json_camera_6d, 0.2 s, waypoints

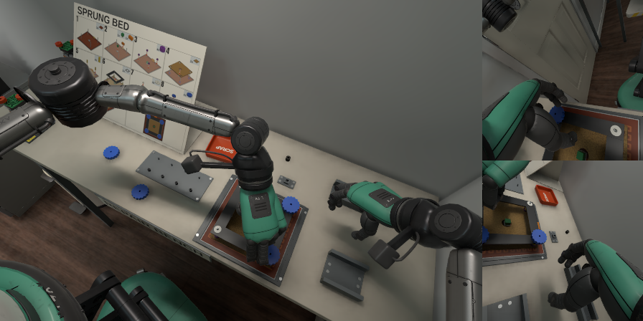R 219 121 529, -4 55 83, -40 -77 49, 54, tips 15 12 124, 24 81 125, 6 81 125, -10 40 66, -21 40 60. L 18 156 513, -4 56 83, -23 -81 54, 54, tips 15 -12 124, 24 -81 125, 7 -81 125, -10 -40 66, -21 -39 59. Base. Camera 603, 4 -56 -83
{"right": {"position": [0.219, 0.121, 0.529], "rotation": [-0.917, 0.306, -0.254, -0.395, -0.774, 0.495], "gripper": 0.054, "thumb": [0.015, 0.012, 0.124], "index": [0.024, 0.081, 0.125], "middle": [0.006, 0.081, 0.125], "ring": [-0.010, 0.040, 0.066], "little": [-0.021, 0.040, 0.060]}, "left": {"position": [0.018, 0.156, 0.513], "rotation": [-0.972, 0.171, -0.162, -0.232, -0.809, 0.540], "gripper": 0.054, "thumb": [0.015, -0.012, 0.124], "index": [0.024, -0.081, 0.125], "middle": [0.007, -0.081, 0.125], "ring": [-0.010, -0.040, 0.066], "little": [-0.021, -0.039, 0.059]}, "base": [0.000, 0.000, 0.000]}

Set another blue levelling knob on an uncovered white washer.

{"right": {"position": [0.218, 0.121, 0.529], "rotation": [-0.917, 0.307, -0.253, -0.395, -0.773, 0.496], "gripper": 0.054, "thumb": [0.015, 0.011, 0.124], "index": [0.024, 0.081, 0.125], "middle": [0.006, 0.081, 0.125], "ring": [-0.010, 0.040, 0.066], "little": [-0.022, 0.040, 0.059]}, "left": {"position": [-0.034, 0.133, 0.525], "rotation": [-0.972, 0.166, -0.168, -0.232, -0.808, 0.542], "gripper": 0.055, "thumb": [0.015, -0.012, 0.124], "index": [0.024, -0.081, 0.125], "middle": [0.007, -0.081, 0.125], "ring": [-0.010, -0.040, 0.065], "little": [-0.021, -0.039, 0.060]}, "base": [0.000, 0.000, 0.000]}
